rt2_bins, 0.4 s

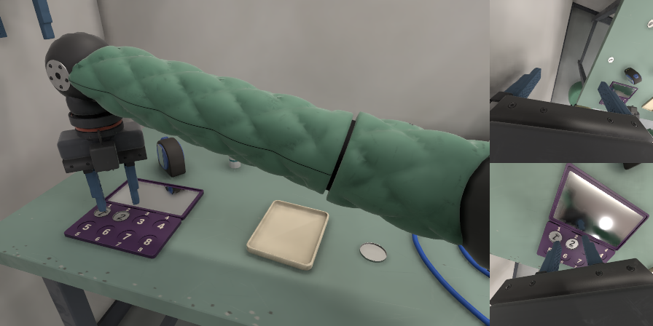R 596 101 834, 0 0 -100, 58 -81 0, 40. L 792 399 1060, 0 0 -100, 0 -100 0, 110. Camera 245 -208 1131, 84 23 -49, 25 -97 -1

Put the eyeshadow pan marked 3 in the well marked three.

0 175 153 138 128 128 128 162 128 128 128 128 128 128 0
